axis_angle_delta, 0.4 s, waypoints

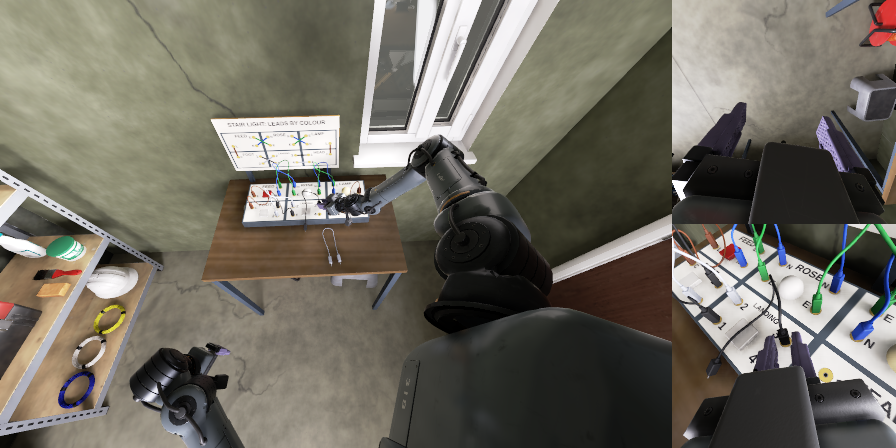R 470 -625 868, 78 -22 -59, -27 -96 0, 21. L 492 63 951, 0 0 -100, 0 -100 0, 94. Base. Head -69 57. Camera 185 -65 1670, 20 -50 -84, -93 -36 0

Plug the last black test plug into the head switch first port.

right position: -1.5 3.2 3.6; rotation: 0.54 0.54 -0.65 16.7; gripper: 2.8
left position: -0.1 0.0 0.0
base: 0.1 0.0 0.0
head: 0.1 0.0
